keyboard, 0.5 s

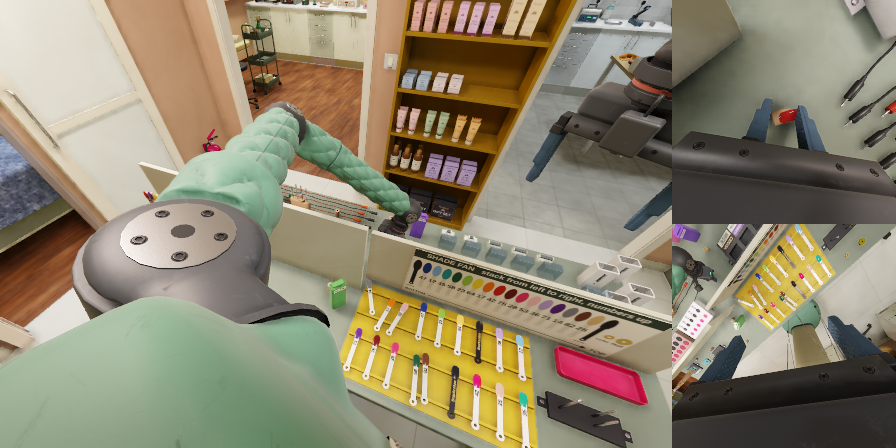R 324 230 272, 0 100 0, 60 0 -80, 110. L 169 833 644, -38 91 -13, -32 0 95, 32. Base. Head 53 46. Camera 1677, 0 73 69, 100 1 0

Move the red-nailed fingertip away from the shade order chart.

R> d14 f7 s11 e1 L> f2 z14
